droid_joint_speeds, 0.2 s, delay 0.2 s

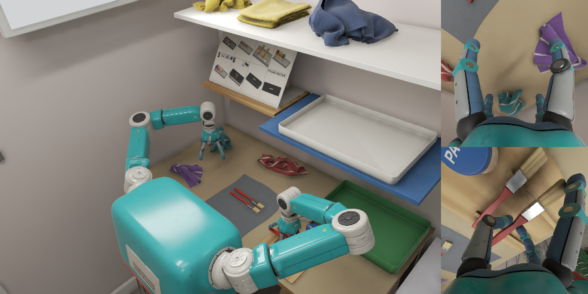R joints 105 61 -98 125 -83 68 82, 377 -186 53, 0 0 -100, -100 0 0, 12, tips 0 -13 123, 91 0 113, 0 13 123, -88 0 115. L joints 86 76 -68 98 -80 93 -139, 487 353 141, 0 0 -100, -100 -1 0, 126, tips 0 73 123, 73 0 123, 0 -73 123, -73 0 123. Torso joints 304. Base. Camera -340 -722 1153, 51 62 -59, 73 -68 -8

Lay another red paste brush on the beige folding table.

[0.14, -0.62, 0.01, -0.53, 0.16, -0.02, 0.08, 1.00, 0.000, 0.000, 0.000, 0.000, 0.000, 0.000, 0.000, 0.000, 0.000, 0.000, 0.000, 0.000, 0.01, 0.01, 0.01, 0.01, 0.01, 0.01, 0.01, 0.00, 0.000, 0.000, 0.000, 0.000, 0.000, 0.000, 0.000, 0.000, 0.000, 0.000, 0.000, 0.000, -0.004, 0.000, 0.000, 0.00]
